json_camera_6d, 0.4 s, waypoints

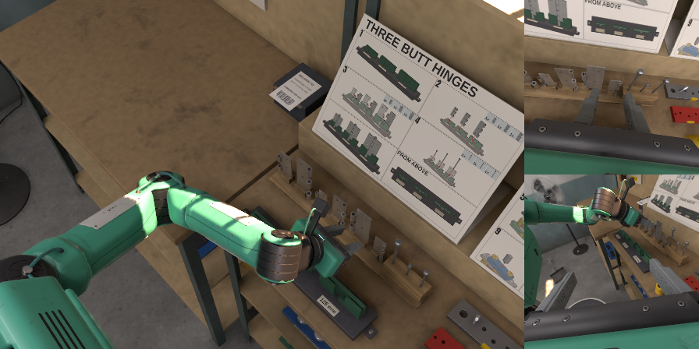R 165 360 848, -38 -47 80, 91 -35 23, 110. L 167 126 1172, 66 -7 75, 61 63 -48, 38. Base. Camera 1227, -5 -56 -83
{"right": {"position": [0.165, 0.360, 0.848], "rotation": [-0.169, -0.814, -0.556, 0.909, -0.347, 0.231], "gripper": 0.110}, "left": {"position": [0.167, 0.126, 1.172], "rotation": [0.440, -0.772, -0.459, 0.606, 0.632, -0.483], "gripper": 0.038}, "base": [0.000, 0.000, 0.000]}

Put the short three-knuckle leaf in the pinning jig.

{"right": {"position": [0.164, 0.360, 0.848], "rotation": [-0.170, -0.813, -0.556, 0.909, -0.347, 0.231], "gripper": 0.110}, "left": {"position": [0.212, 0.147, 1.215], "rotation": [0.443, -0.801, -0.403, 0.666, 0.595, -0.450], "gripper": 0.038}, "base": [0.000, 0.000, 0.000]}
